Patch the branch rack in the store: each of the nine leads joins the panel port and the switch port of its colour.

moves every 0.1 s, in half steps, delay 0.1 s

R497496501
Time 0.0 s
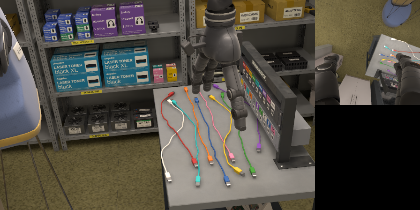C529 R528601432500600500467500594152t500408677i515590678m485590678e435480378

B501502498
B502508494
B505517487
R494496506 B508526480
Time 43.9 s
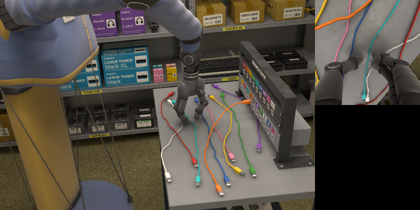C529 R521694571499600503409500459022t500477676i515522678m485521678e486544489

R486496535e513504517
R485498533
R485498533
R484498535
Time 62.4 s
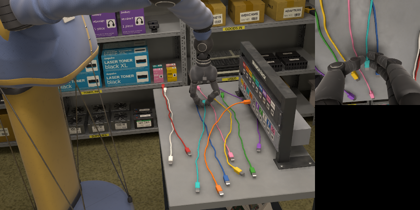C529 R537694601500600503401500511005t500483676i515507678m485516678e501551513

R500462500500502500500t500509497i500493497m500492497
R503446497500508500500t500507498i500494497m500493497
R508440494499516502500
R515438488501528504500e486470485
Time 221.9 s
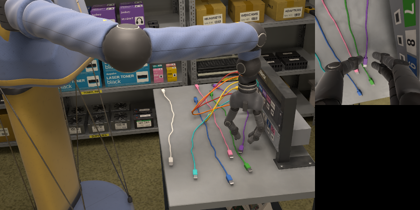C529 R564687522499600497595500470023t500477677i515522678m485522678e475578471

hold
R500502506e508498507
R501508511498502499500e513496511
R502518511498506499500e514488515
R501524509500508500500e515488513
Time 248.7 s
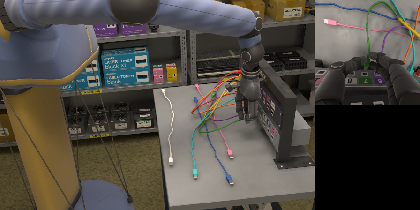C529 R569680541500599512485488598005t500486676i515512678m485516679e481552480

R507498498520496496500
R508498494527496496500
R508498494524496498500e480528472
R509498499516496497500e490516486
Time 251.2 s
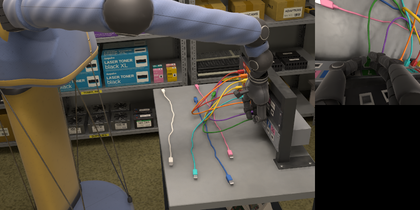C529 R577680541505596527480474594004t500487675i515511678m485516679e478557476

Rt500512495i500490496m500487495
R519498506t500508497i500493497m500490496
R509498505t500504499i500496499m500493498
R499498504
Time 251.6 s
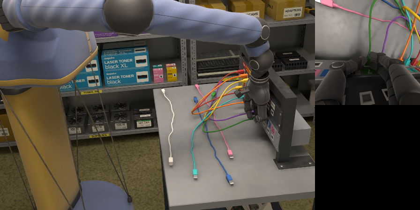C529 R577680541505596527480474594005t500487675i515512677m485516679e479557477

R494500504
R490500505
hold
hold
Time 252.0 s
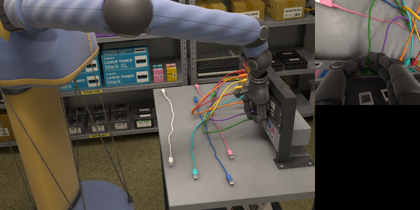C529 R577680541506596527480475595005t500486676i515512678m485516679e477557475

Rt500507497i500495498m500493497
R494500504t500508497i500494498m500492497
R497496501t500509497
Rt500510496i500493497m500491496
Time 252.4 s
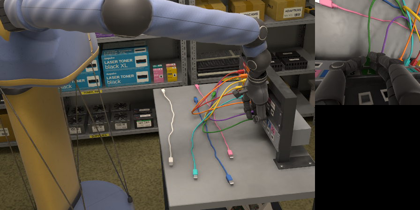C529 R577680541507596527480475595005t500485676i515511678m485515679e476557474

Ri500492497m500490496
Rt500511496
hold
Rt500512494i500490496m500488495
Rt500513494
hold
Rt500514494i500489496m500486495
Rt500512494i500491496m500489495
Rt500503498i500500499m500497498
Rt500493500i500508500m500504499
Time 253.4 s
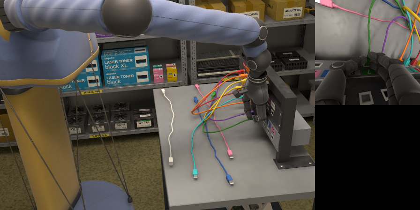C529 R577680541507596527480474595004t500486676i515511678m485515678e476557474

Rt500491501i500510501m500507500
Rt500491501i500510501m500507500
Rt500496500i500505500m500504500
Rt500499500m500501500
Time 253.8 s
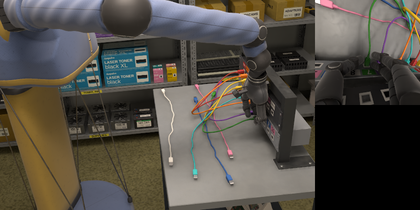C529 R576680541507596527480475595022t500477677i515521678m485522678e476557474

hold
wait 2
R497492503
R494486504
R486472504
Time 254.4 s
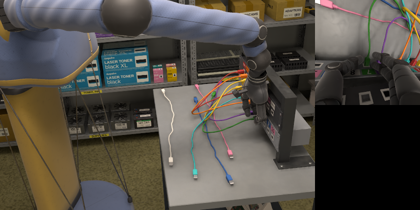C529 R576679541507596527480475595022t500477677i515522678m485522678e476557474

R478454501
R463442492498504499500
R441444480498512499500
R426450462497524501500e434480444
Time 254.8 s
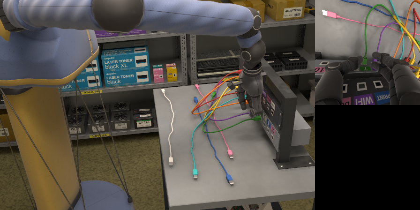C529 R571670539508596526482476595022t500477677i515522678m485522678e472553470

R423456447495538503500e427482442
R424462438494550504500e422484442
R426466437494554506500
R426466437494554506500
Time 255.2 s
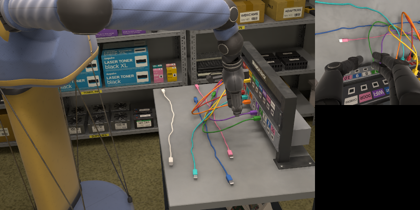C529 R555662528514597520511478597022t500477677i515522678m485522678e455548458

R429466436492554506500
R427468433494556506500
R427470433493556508500e436492466
R428482431495554509500e440494471
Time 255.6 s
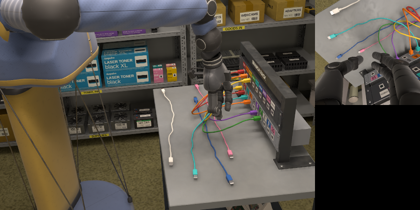C529 R542656516516598511544483588022t500477677i515522678m485522678e440547448

R428494431495554509500e442502472
R431516435497556509500e449516475
R436540438497556509500e461526478
R448564449497554509500e478536484
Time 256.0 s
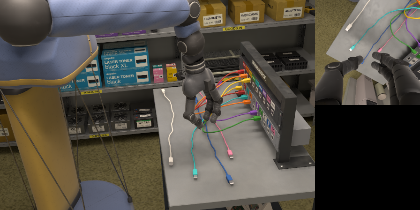C529 R527655501514599502576488564022t500477677i515522678m485522678e426547442

R460580463497554509500e495542490
R472586476499554510500e511540498
R484586486499554510500e526538505
R492572493499552508500
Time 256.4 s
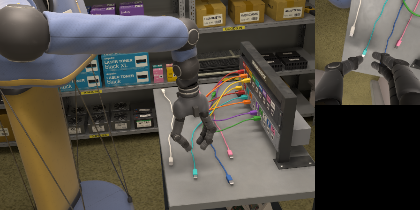C529 R518673491506600497597495525022t500477677i515522678m485522678e425554440

R494558498500546506500
R496540501501534504500
R497528503501524503500
R499514502500512500500
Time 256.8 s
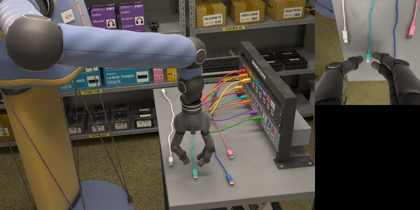C529 R516685490500600497600500495022t500477677i515522678m485522678e430561441

R499506502
R499500502
R499498504500500500500
hold
hold
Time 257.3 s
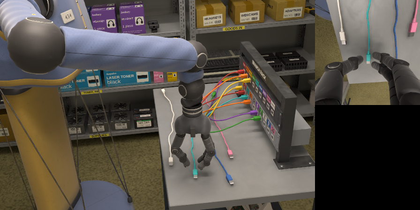C529 R517687490499600497600500492022t500477677i515522678m485522678e431562441

R499498502
R501502504
R501510509500498500500
R501520509500496500500
R502528507500496500500e509512503
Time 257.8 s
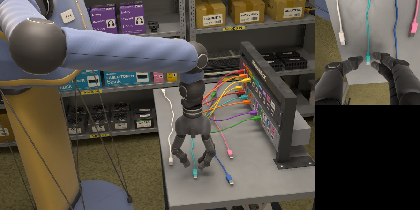C529 R517689491499600497600500492022t500477677i515522678m485522678e432563442

R501526504e508510503
R499518504498498499500
R497510503
R497504503501498498500
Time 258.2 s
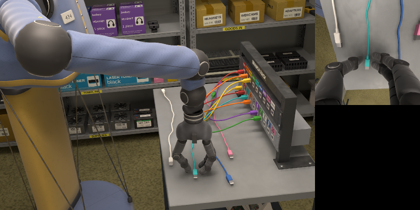C529 R517694491499600496600500495022t500477677i515522678m485522678e434565443

hold
R499502502500500500500
R499502502
Ri500500501
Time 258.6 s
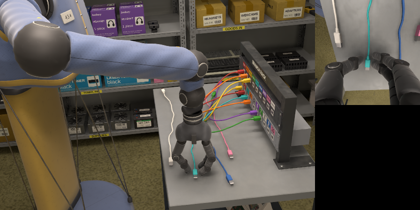C529 R517695492500600497600500495022t500477676i515522678m485522678e433565442

Rt500503500i500497501m500496500
Rt500504500i500496500m500495500
R497504501t500505500i500496500m500495500
Rt500504500i500495500m500495500
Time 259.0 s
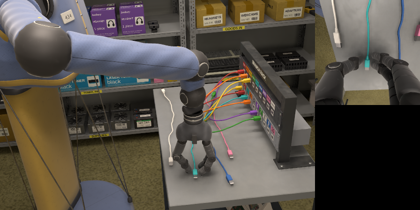C529 R517694492500600497600500495019t500478676i515521678m485520678e433565442

Rt500504500m500495500
Rt500505500i500496500
R499504502t500501500i500499500m500499500
Rt500504498i500498499m500496498
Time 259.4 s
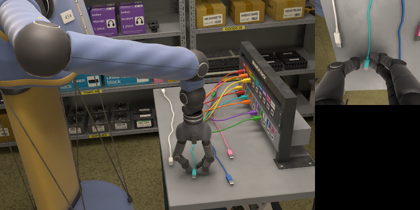C529 R517694492500600497600500495012t500482677i515516678m485515678e433565442

Rt500509496i500495498m500493497
Rt500513495i500493497m500491496
Rm500491497
Ri500494498
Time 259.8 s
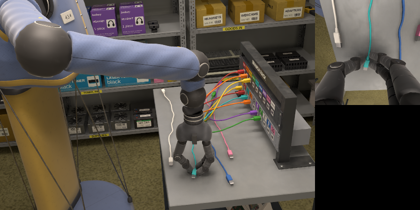C529 R517695492499600497600501495007t500484675i515513677m485514678e434565443

hold
hold
hold
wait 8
R499494502
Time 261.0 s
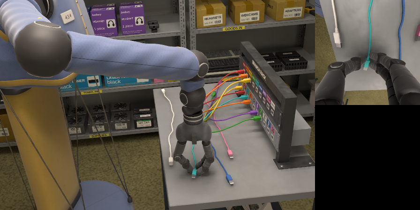C529 R517695492500600497600500495006t500484675i515513677m485514678e433565443

R499482504
R500460506
R501438511
R506418521500492500500e501460504
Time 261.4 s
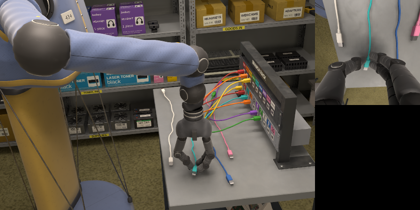C529 R518690492500600497600500495006t500485675i515513677m485515678e433564442

R513408532501484498500
R521406545499470497500
R525412557501458498500e523452518
R530422567501452498500e538432532
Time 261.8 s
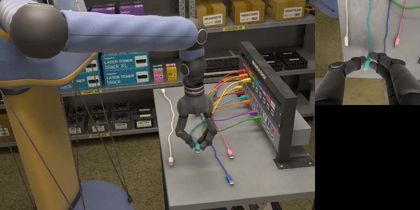C529 R521672499502600497599498511006t500486675i515513677m485515679e433555443

R536430575501448498500e546432539
R538440582501448498500e550450540
R541446586503448499500e549466537
R545452585503448497500e552474541
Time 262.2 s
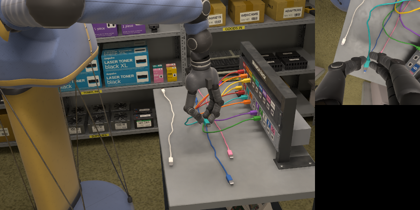C529 R529658514505600499589497546006t500486675i515513677m485515679e442542451

R548458588503446497500e555476544
R552468589503446497500e559480550
R553474592503448499500e562484553
R554480590503448499500e562488555
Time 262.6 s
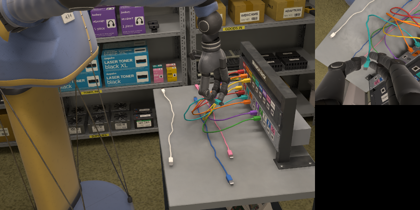C529 R538651530506600502568494573006t500486675i515513677m485515679e454535461

R557484589505448497500e561490556
R561490588505448497500e564496562
R566494581505448497500e564498566
R567510563504448499500
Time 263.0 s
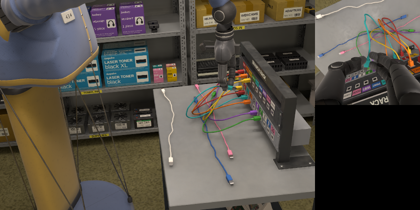C529 R553649550504600507531492595006t500486675i515513677m485515679e468532474

R565524539504448499500e554528548
R553534518503454499500e540538530
R538534506503460497500e528530522
R522528503503470499500
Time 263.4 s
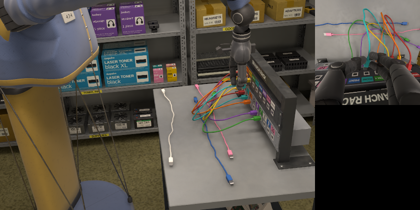C529 R566654557501599511497489599006t500486675i515513677m485515679e480535485

R512518502501482498500
R503510503
R501504504501498498500
hold
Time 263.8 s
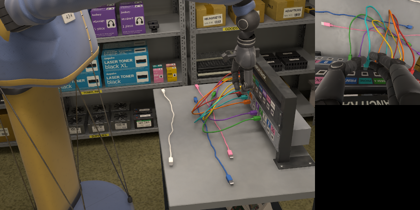C529 R568658557500599512485488598006t500486675i515513677m485515679e483538487

R499498502
hold
hold
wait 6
R502498501505496497500
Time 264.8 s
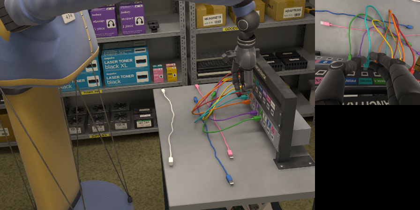C529 R568659557500599512485488598006t500486675i515513677m485515679e482538487

R507498498513492494500
R508498496515490492500
R508498494515490492500
R509498499510494495500
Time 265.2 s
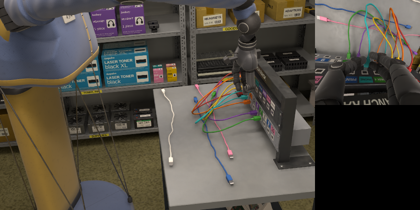C529 R570659557503598519480482596006t500486675i515513677m485515679e480540483

R508498503i500493497m500489495
R506496506
R507498504
R505498504498500499500
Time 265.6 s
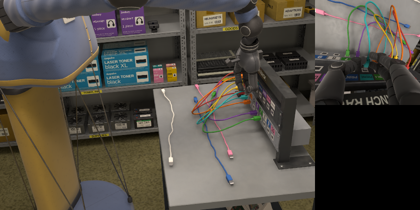C529 R572659556504597524477478595006t500486675i515513677m485515678e479542481

R505498504496500501500
R503496503494500500500
R503496503
hold
